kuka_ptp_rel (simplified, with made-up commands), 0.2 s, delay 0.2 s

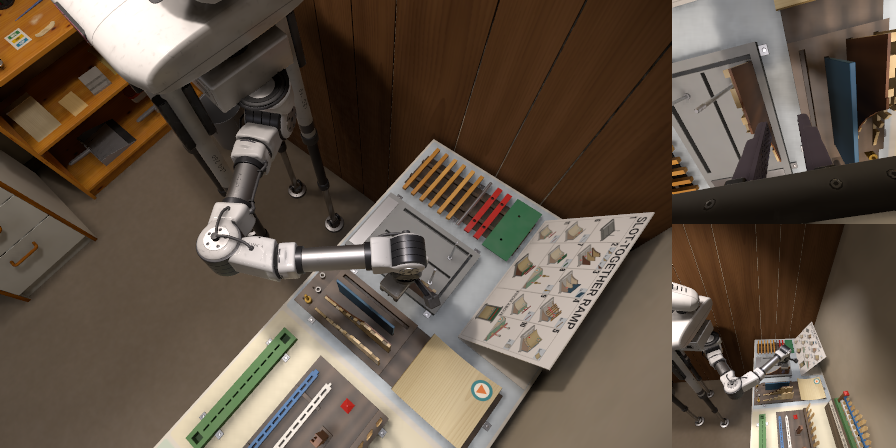R joints 58 96 -86 106 -83 92 -138, 726 -36 140, 1 0 -100, 12 -99 0, 30. Torso joints 645. Base. Camera 871 -258 1106, -35 20 -91, 67 74 -9

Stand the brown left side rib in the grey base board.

PTP_REL {A1 3.10, A2 -0.14, A3 0.03, A4 -2.90, A5 -0.28, A6 0.39, A7 -5.99}
